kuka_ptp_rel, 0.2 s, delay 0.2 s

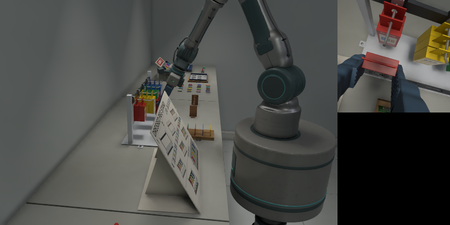R joints 28 23 125 -124 -17 -89, 514 -189 178, 43 5 -90, 15 -99 1, 49. Torso joints 220. Base. Camera 127 1090 611, 25 -90 -34, -96 -27 1

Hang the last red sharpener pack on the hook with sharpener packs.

PTP_REL {A1 -0.11, A2 0.14, A3 -0.11, A4 -0.40, A5 0.06, A6 0.44}
GRIP(39.0)
